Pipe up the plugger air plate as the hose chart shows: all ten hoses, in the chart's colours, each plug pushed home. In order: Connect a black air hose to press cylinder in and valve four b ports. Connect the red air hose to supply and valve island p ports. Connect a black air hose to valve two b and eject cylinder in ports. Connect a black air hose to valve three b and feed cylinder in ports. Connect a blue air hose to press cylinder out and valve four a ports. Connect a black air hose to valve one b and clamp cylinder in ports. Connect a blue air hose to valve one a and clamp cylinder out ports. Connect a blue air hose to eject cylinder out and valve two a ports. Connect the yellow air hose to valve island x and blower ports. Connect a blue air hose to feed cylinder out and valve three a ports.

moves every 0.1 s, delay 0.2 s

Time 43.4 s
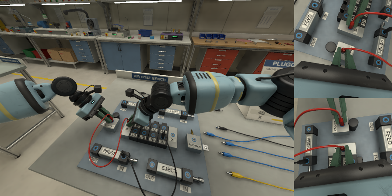C541 R481594321441581507510499600013e588535302 L459595325558581495490500400012e376547271 E499541

R501498501e498497500
Re498497500
L499498501
hold
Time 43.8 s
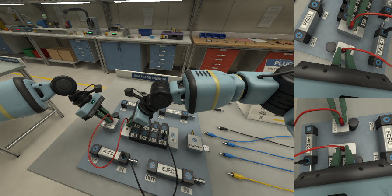C541 R482593320443582505510500600013e587533302 L460595324557582494490500400012e376546271 E499541

R501498500500500500511 L499498500500499500511
L499499500
R501500500 L500500500
hold
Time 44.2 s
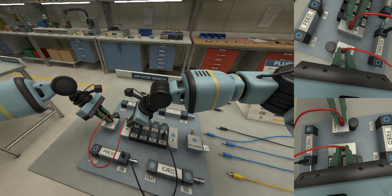C541 R482593320443582505510500600021e587533302 L459595325557582494491500400018e376546271 E499541

hold
L500502500
R499501500
R499502500 L500502500
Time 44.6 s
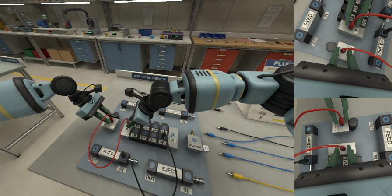C541 R482593320443582505510500600024e587533302 L459595325557582495491500400023e376546271 E499541

R501501500 L499501500
R504497500 L497497500
R507491499 L494490501
R511482499 L489482502
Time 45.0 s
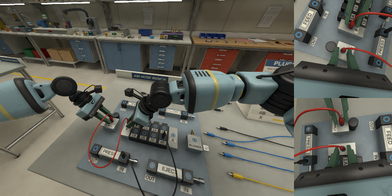C541 R482594320443582505510500600024e587533302 L459595325557582495491500400023e376546271 E499541

R515475499500500498500 L485475502500500501500
R519469502500499495500 L484468503501500504500
R520464504500499493500e507476492 L486464505501500508500
R520460508499499490500e500470492 L489460507501500511500e510474507
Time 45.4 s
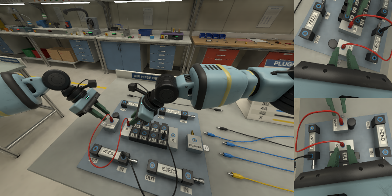C541 R487586320444582506510500600024e592530300 L455588325557582495491500400023e375544269 E499541

R520458510499498487500e497482496 L491458508500500513500e513470511
R522460512499498486500e491474494 L491460510501499514500
R526468514499498485500e489471493 L491466512501499515500
R531476519500498484500e490479495 L489476515501499516500
